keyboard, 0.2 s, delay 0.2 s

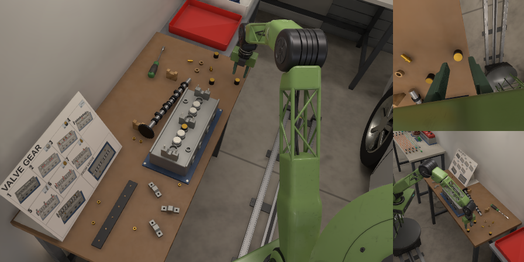R 326 1144 1169, 0 100 0, 93 0 -37, 42. Base. Camera 1205, 9 81 58, 99 -11 0

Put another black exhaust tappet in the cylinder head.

> f19
